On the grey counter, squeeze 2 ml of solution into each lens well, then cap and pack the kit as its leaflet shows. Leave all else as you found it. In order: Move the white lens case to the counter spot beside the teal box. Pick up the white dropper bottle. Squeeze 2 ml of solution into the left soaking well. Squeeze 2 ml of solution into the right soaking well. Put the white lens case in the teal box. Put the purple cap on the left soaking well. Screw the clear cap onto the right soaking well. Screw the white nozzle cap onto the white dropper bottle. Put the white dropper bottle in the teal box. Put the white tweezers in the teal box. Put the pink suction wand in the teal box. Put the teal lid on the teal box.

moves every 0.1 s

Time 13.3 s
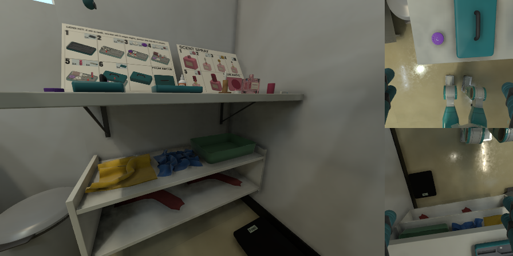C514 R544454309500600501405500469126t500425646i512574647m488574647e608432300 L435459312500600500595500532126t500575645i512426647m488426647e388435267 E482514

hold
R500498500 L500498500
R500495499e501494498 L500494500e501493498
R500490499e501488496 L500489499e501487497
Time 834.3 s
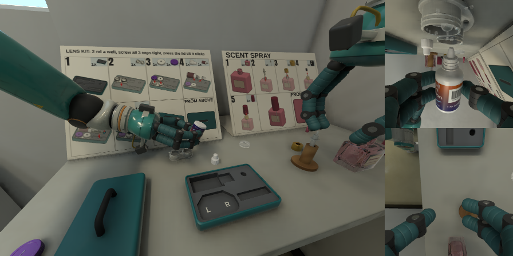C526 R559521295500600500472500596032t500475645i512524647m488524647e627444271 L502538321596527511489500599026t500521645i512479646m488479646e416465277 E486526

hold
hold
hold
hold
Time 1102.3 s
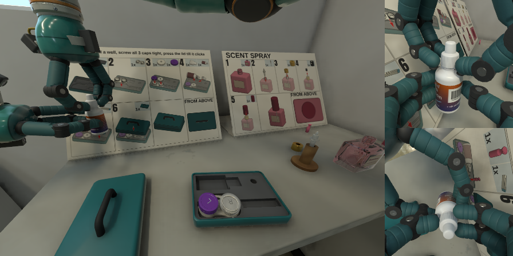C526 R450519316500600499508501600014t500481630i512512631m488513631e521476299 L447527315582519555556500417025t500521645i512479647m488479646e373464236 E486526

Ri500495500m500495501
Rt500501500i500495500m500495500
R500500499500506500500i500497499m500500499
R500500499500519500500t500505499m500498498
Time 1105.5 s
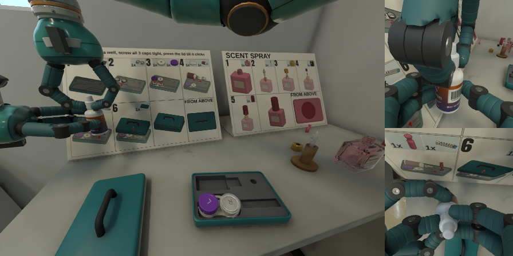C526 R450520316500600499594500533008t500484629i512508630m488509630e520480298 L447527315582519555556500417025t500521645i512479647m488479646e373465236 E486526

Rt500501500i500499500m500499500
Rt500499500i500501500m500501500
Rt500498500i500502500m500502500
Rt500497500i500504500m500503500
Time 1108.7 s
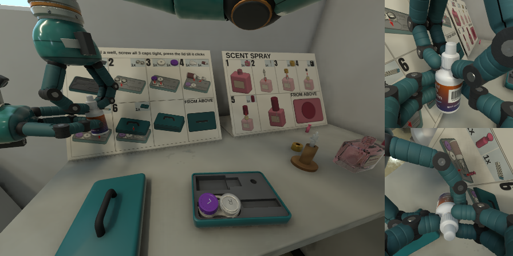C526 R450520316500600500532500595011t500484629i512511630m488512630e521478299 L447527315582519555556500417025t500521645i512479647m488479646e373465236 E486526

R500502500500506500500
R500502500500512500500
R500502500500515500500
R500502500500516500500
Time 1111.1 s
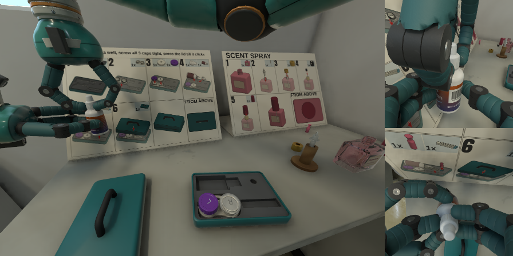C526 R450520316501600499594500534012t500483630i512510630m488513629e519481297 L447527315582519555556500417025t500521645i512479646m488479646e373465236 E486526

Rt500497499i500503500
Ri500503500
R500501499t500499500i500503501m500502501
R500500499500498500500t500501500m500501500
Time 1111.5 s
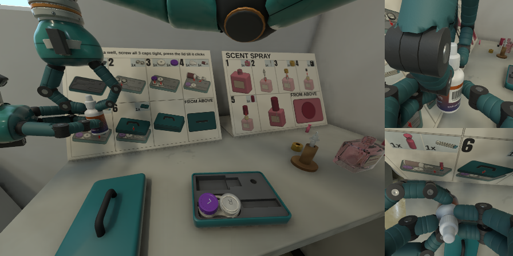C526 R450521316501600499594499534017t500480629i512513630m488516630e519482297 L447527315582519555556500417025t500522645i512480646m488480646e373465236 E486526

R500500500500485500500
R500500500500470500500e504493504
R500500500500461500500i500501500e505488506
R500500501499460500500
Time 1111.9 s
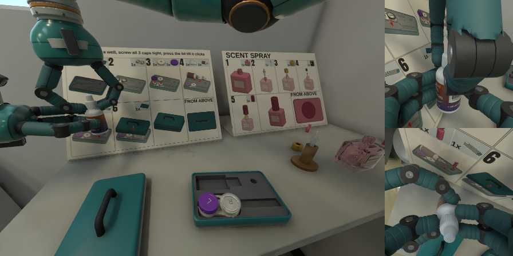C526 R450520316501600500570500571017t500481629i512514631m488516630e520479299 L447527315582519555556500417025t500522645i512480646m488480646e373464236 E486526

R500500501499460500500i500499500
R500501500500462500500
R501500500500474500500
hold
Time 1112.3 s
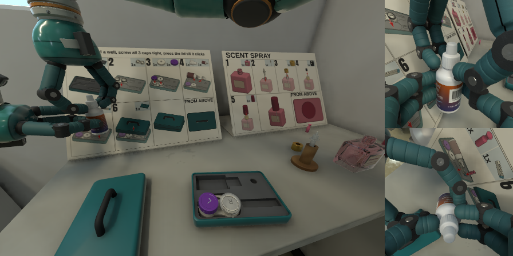C526 R450520316501600499533500595017t500481629i512514631m488516630e520477299 L447527315582519555556500417025t500522645i512480646m488480646e373464236 E486526

hold
R500500500500500500500i500499499
hold
Rt500501501i500497500m500498501
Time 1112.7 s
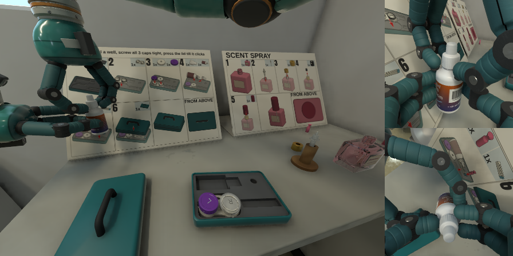C526 R450520316501600499532500595016t500481629i512513630m488516630e521477299 L447527315582519555556500417025t500522645i512480646m488480646e373464236 E486526

R500501500i500496501m500496501
Ri500496501
Ri500495500m500495500
R500502500i500494499m500495500
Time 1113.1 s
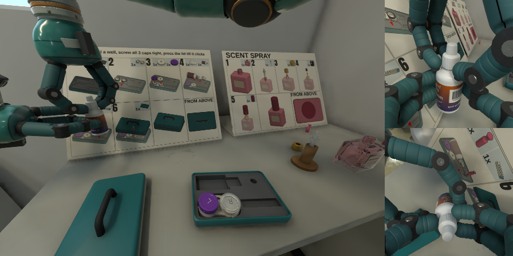C526 R450520316501600500532500595013t500481630i512510631m488512631e520477299 L447527315582519555556500417025t500522645i512480646m488480646e373465236 E486526

Rt500501499m500499500
Ri500494500
R500502500500506500500t500506497i500498498m500497498
R500502499500512500500t500507497
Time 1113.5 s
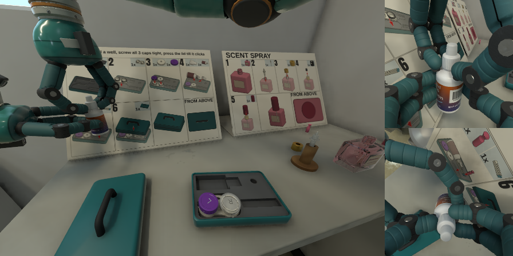C526 R450520316501600500538500593012t500481630i512508630m488511630e520477299 L447527315582519555556500417025t500522645i512480646m488480646e373465236 E486526

R500502499500514500500t500508497i500498498m500496498
R500502499500515500500t500506498i500498500
R500502500500516500500
R500502500500516500500
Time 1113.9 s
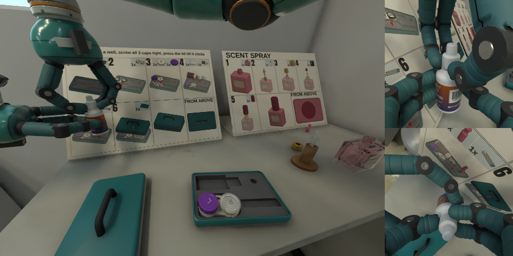C526 R450520316501600500557500582010t500482630i512508630m488512630e520478299 L447527315582519555556500417025t500522645i512480646m488480646e373464236 E486526

R500502500500516500500
R500502499500516500500
R500502499500516500500
R500503499500515500500
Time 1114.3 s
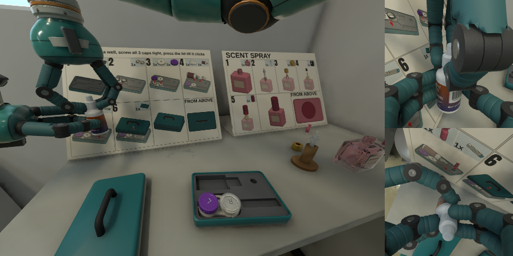C526 R450520316501600500574500567010t500483630i512507630m488512630e520479298 L447527315582519554555500417025t500522645i512480646m488480646e373464236 E486526

R500502500500515500500
R500502500500516500500
R500502499500516500500
R500502499500516500500
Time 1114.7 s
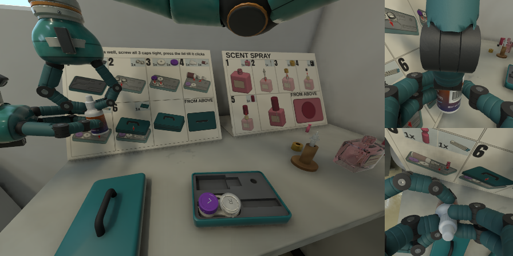C526 R450520316501600499587500549010t500483630i512507630m488512630e520480298 L447527315582519554555500417025t500522645i512480646m488480646e373464236 E486526

R500502499500515500500
R499502499500515500500
R499502499500510500500
hold
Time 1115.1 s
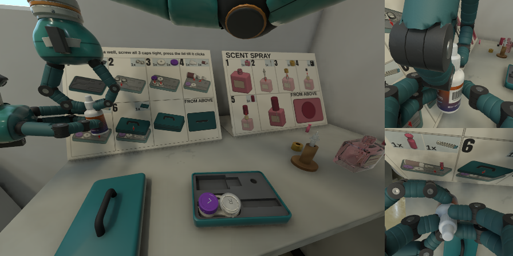C526 R450520316501600499594499534010t500483630i512507630m488512630e519481298 L447527315582519554555500417025t500522645i512480646m488480646e373464236 E486526

R500502500
hold
Rt500503499i500499499m500496499
Rt500501500i500499500m500498500 Lt500479492i500516494m500515495
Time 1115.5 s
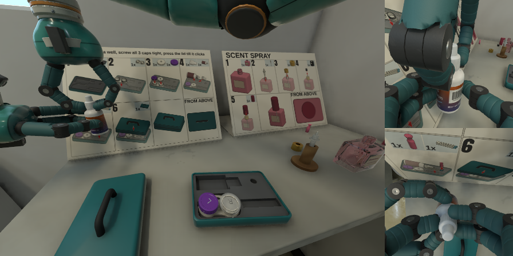C526 R450520316501600499594499534010t500483630i512507630m488512630e519481298 L447527315582519554556500417025t500522645i512480646m488480646e373464236 E486526

Rt500499500i500501500m500501500
Rt500498500i500502500m500502500
Rt500497499i500504500m500504500
Rt500497499i500504500m500504500
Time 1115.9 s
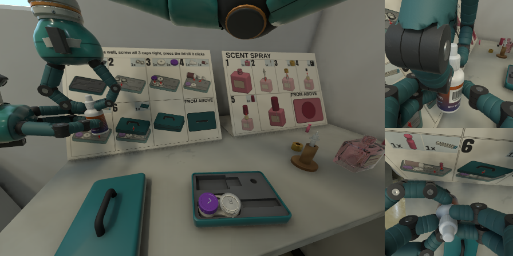C526 R450520316501600499594499534015t500480630i512509630m488514630e519481298 L447527315582519554555500417025t500522645i512480646m488480646e373464236 E486526

Rt500498500
Rt500501500i500503501
R500501499500499500500i500503501
R500501499500486500500i500503502
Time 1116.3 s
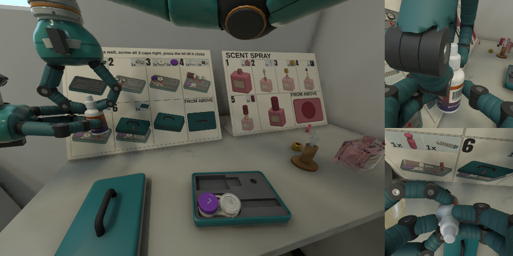C526 R450521316501600499593499536017t500480629i512511629m488517630e519481298 L447527315582519555556500417025t500522645i512480646m488480646e373464236 E486526

R500501500500470500500
R500500500499461500500
R500500500499460500500
R500500500500460500500
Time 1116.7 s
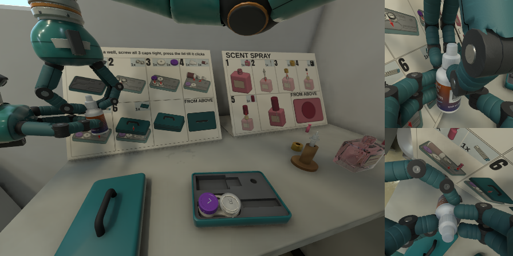C526 R450521316501600499559500581018t500480629i512514631m488517630e520480298 L447527315582519555556500417025t500522645i512480646m488480646e373464236 E486526

R500500500500462500500
R500501500500475500500i500499500
Re502496501
hold
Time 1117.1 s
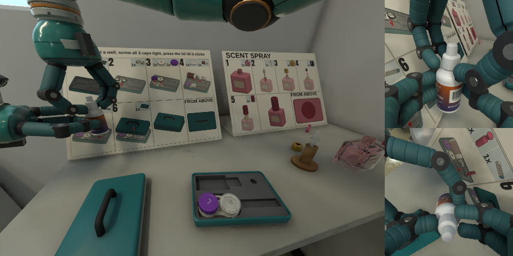C526 R450521316501600500533500594018t500480629i512514631m488517630e520478299 L447527315582519555556500417025t500522645i512480646m488480646e373465236 E486526

Ri500498499
Rt500501500i500499499m500497500
Rm500496500
Rm500496501
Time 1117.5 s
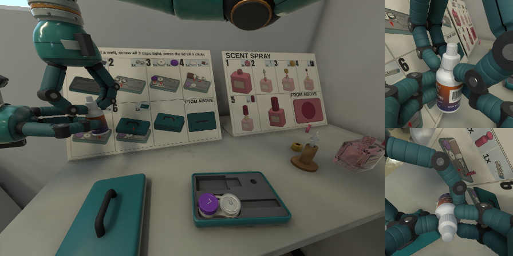C526 R450521316501600500533500594016t500480629i512514631m488514630e520478299 L447527315582519555556500417025t500522645i512480646m488480646e373465236 E486526

R500501500m500496501
R500502500t500503499i500498499m500499499
Rt500505498i500497499m500498499
R500502500
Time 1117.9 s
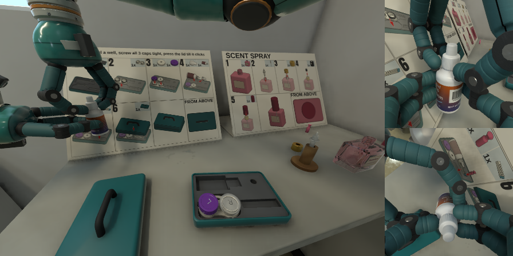C526 R450521316501600500533500594014t500481629i512512630m488514630e520478299 L447527315582519555556500417025t500522645i512480646m488480646e373465236 E486526

hold
hold
R500502501500505500500m500497499
R500501500500512500500
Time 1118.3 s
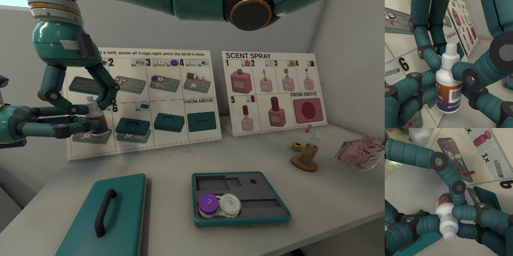C526 R450521316501600500538500592013t500482629i512511630m488514630e520478299 L447527315582519555556500417025t500522645i512480646m488480646e373465236 E486526

R500502500500515500500
R500502500500515500500
R500502500500516500500
R500501500500516500500
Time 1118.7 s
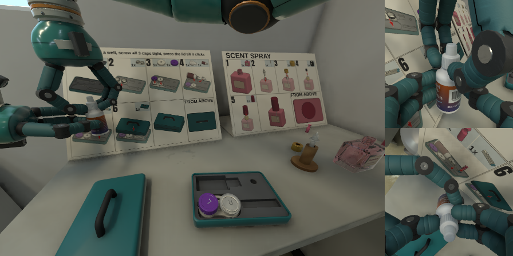C526 R450521316501600500556500583012t500483628i512511629m488514630e520479298 L447527315582519554556500417025t500522645i512480646m488480646e373465236 E486526

R500501500500515500500
R500502500500516500500
R500502500500516500500
R500501500500516500500
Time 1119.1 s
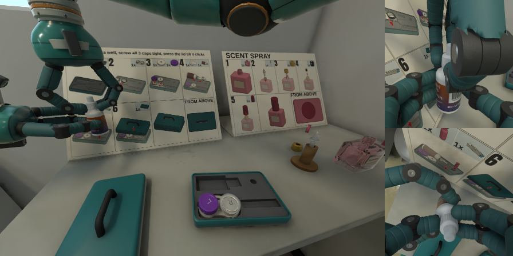C526 R450521316501600499574500567012t500483628i512510629m488514630e520480298 L447527315582519554555500417025t500522645i512480646m488480646e373465236 E486526

R500501500500515500500
R500501500500516500500
R500502500500516500500
R500502500500516501500
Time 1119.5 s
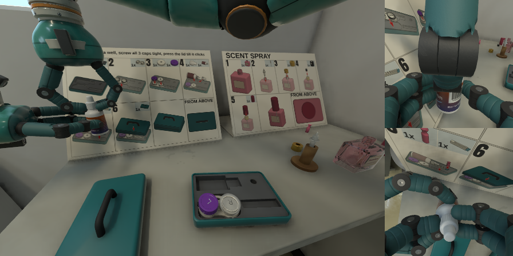C526 R450521316501600499587500549012t500483628i512510629m488514630e519481297 L447527315582519555556500417025t500522645i512480646m488480646e373465236 E486526

R500501500500516501500
R500501500500515500500
R500501499501510500500
hold
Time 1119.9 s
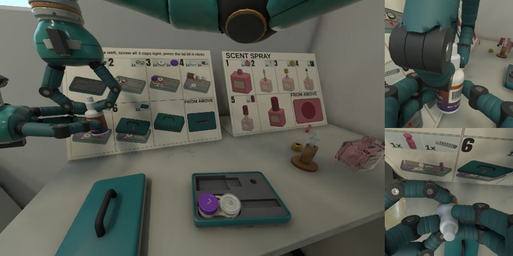C526 R450521316500600500594500533012t500483628i512510629m488514630e519482297 L447527315582519554555500417025t500522645i512480646m488480646e373465236 E486526

R500502500500501500500
hold
hold
Rt500501500m500497499
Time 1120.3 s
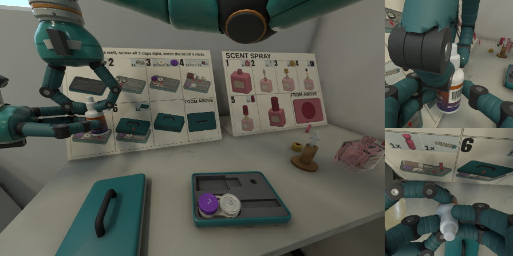C526 R450521316500600500594500533012t500483628i512510629m488514630e519482297 L447527315582519554555500417025t500522645i512480646m488480646e373465236 E486526

Rm500499500
Rt500499500i500501500m500501500
Rt500498500i500502500m500502500
hold
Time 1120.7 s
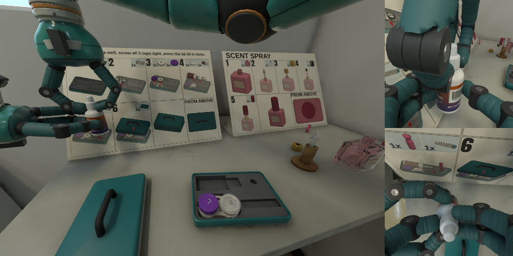C526 R450521316500600500594500533014t500482629i512511629m488515629e519482297 L447527315582519554555500417025t500522645i512480646m488480646e373465236 E486526

hold
R500501499500498500500i500502501
R500501500500485500500
R500501500500470500500
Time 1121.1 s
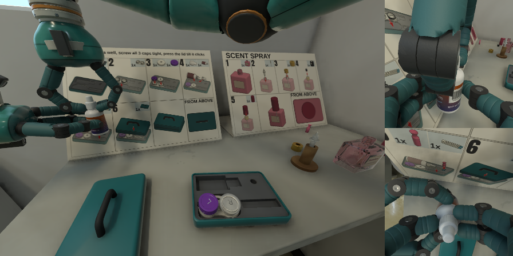C526 R450521316500600500588500547016t500481628i512513629m488515629e520482297 L447527315582519555556500417025t500522645i512480646m488480646e373465236 E486526

R500500500499462500500i500501501e503487505
R500500500499460500500
R500500501500459500500
R500502500500461500500
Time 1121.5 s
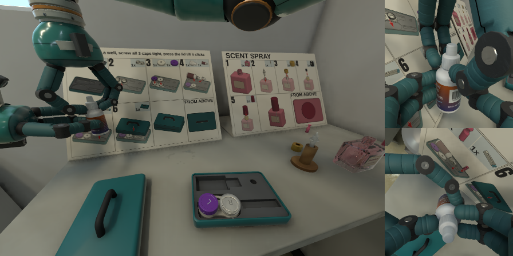C526 R450521316500600500548500588017t500481628i512514630m488515630e521478299 L447527315582519555556500417025t500522645i512480646m488480646e373465236 E486526

R500501500500475500500i500499500
R500500500500490500500
hold
hold
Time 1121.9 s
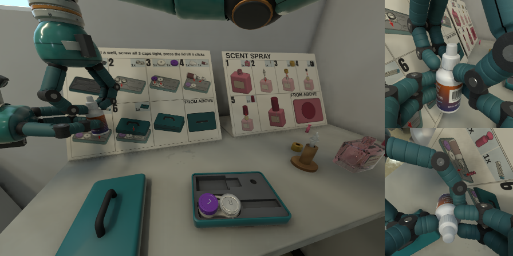C526 R450521316500600500533500594017t500480629i512513630m488515630e521478299 L447527315582519555556500417025t500522645i512480646m488480646e373465236 E486526

Rt500501501i500497501m500498501
R500501500i500496501m500496501 Lt500479491i500516495
R500502500
Ri500495500m500501500
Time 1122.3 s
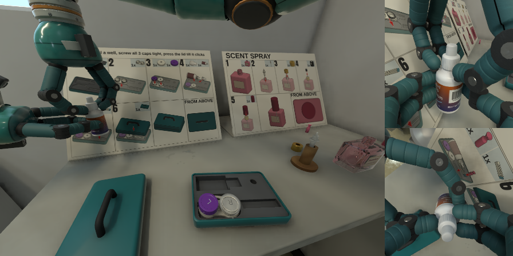C526 R450521316500600500533500594016t500480630i512512631m488513631e521478299 L447527314582519555556500417025t500522645i512480646m488480646e373465236 E486526

Ri500494500m500501500
R500502500500506500500
R500502499500512500500i500494499
R501502499500515500500t500504498i500498498m500498499
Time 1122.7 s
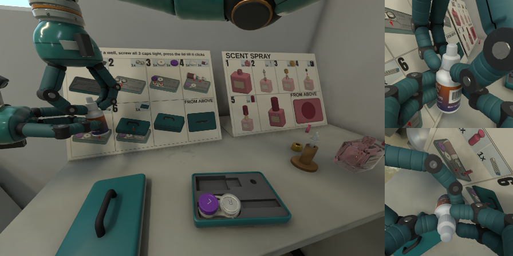C526 R450521316500600500544500590014t500480630i512509631m488514631e521478299 L447527314582519555556500417025t500522645i512480646m488480646e373465236 E486526

R501502499500515500500t500506498i500497498m500497499
R500502499500515499500
R500502499499515499500
R500502499500516500500m500497499
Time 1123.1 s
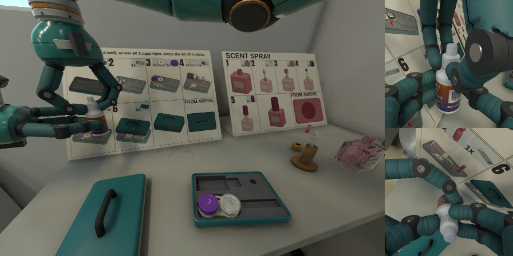C526 R450521316501600499562500578011t500483629i512508630m488514630e520479298 L447527315582519555556500417025t500522645i512480647m488479646e373465236 E486526

R501503499500516500500
R501502499500516500500
R500502500500516500500
R500502499500516500500
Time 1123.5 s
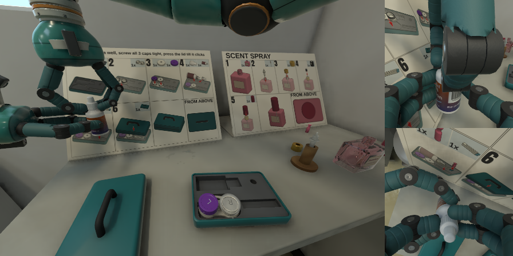C526 R450521316500600499578500562010t500483629i512507630m488514630e520480298 L447527315582519554555500417025t500522645i512480647m488479647e373465236 E486526

R500502499500515500500
R500502499500515500500
R500502499500516500500
R500502499500516500500
